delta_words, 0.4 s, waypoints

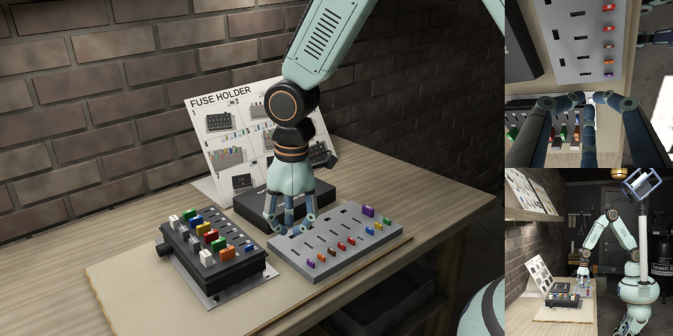R 43 445 642, -4 100 2, -3 2 -100, 14, tips 0 -15 146, 12 8 146, -12 8 146. Base. Camera 555, -3 44 90, 100 6 0

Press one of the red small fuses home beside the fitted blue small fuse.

R right 55 down 6 away 10 cw 30 tipleft 1 open 2t500500500i501500500m499500500 B500500500
